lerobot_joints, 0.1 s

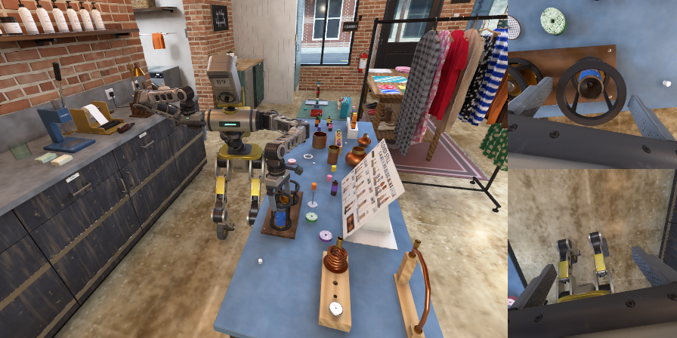R joints 134 41 -95 114 -50 98 -106, 315 -134 281, 0 0 -100, 0 -100 0, 110. L joints 101 34 -95 58 -91 95 88, 586 302 143, 6 13 -99, 91 -42 0, 110. Torso joints 299. Base. Camera 1363 323 751, -85 -14 -51, -13 99 -4
{"right_j1.pos": 133.6, "right_j2.pos": 41.1, "right_j3.pos": -94.9, "right_j4.pos": 113.9, "right_j5.pos": -50.3, "right_j6.pos": 98.3, "right_j7.pos": -105.7, "right_grip.pos": 100, "left_j1.pos": 100.9, "left_j2.pos": 34.1, "left_j3.pos": -95.3, "left_j4.pos": 58.1, "left_j5.pos": -91.3, "left_j6.pos": 95.2, "left_j7.pos": 88.2, "left_grip.pos": 100, "t1.pos": 299.1, "forward.pos": 0.0, "left.pos": 0.0, "turn_left.pos": 0.0}

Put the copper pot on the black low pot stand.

{"right_j1.pos": 133.6, "right_j2.pos": 41.2, "right_j3.pos": -94.9, "right_j4.pos": 113.9, "right_j5.pos": -50.3, "right_j6.pos": 98.3, "right_j7.pos": -105.6, "right_grip.pos": 100, "left_j1.pos": 103.5, "left_j2.pos": 33.8, "left_j3.pos": -94.7, "left_j4.pos": 57.3, "left_j5.pos": -90.7, "left_j6.pos": 98.0, "left_j7.pos": 86.8, "left_grip.pos": 100, "t1.pos": 299.2, "forward.pos": -0.3, "left.pos": 0.0, "turn_left.pos": 0.0}
